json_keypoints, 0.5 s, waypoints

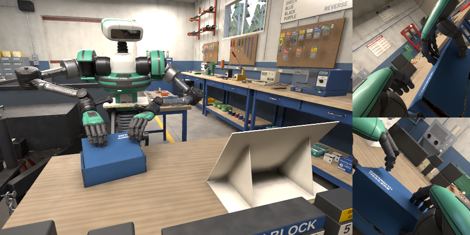R 499 -88 920, 18 8 -98, 90 39 19, 63, tips 15 11 124, 21 89 125, 4 91 125, -13 84 122, -28 85 110. L 499 56 926, 47 -23 -85, -71 47 -52, 50, tips 15 -14 124, 21 -79 125, 4 -79 125, -12 -79 121, -27 -81 110. Base. Camera 1296 75 1252, -94 19 -29, 20 98 0
{"right": {"points": [477.6, -97.4, 1038.0, 461.0, -104.0, 912.3, 536.2, -71.6, 928.3], "thumb": [15.2, 11.3, 124.4], "index": [20.7, 88.9, 124.6], "middle": [3.8, 90.6, 124.6], "ring": [-12.5, 83.6, 121.7], "little": [-27.8, 85.0, 109.7]}, "left": {"points": [442.7, 83.7, 1028.3, 474.8, 72.3, 908.1, 524.1, 39.3, 944.6], "thumb": [14.9, -14.5, 124.1], "index": [21.1, -79.3, 125.4], "middle": [4.2, -78.9, 124.9], "ring": [-12.5, -79.3, 121.2], "little": [-27.0, -81.2, 109.6]}, "base": [0.0, 0.0, 0.000]}

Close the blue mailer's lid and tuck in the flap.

{"right": {"points": [485.1, -95.4, 1031.7, 470.3, -100.9, 908.3, 530.4, -75.0, 917.6], "thumb": [15.2, 17.4, 124.4], "index": [20.8, 83.2, 125.8], "middle": [3.9, 86.6, 125.5], "ring": [-12.5, 82.4, 121.6], "little": [-27.9, 84.9, 109.6]}, "left": {"points": [445.0, 83.6, 1027.6, 476.7, 72.4, 907.3, 526.2, 39.2, 943.6], "thumb": [14.5, -14.6, 124.1], "index": [20.7, -79.6, 125.5], "middle": [4.2, -79.1, 124.9], "ring": [-12.5, -79.5, 121.2], "little": [-27.0, -81.4, 109.6]}, "base": [0.1, 0.0, 0.000]}
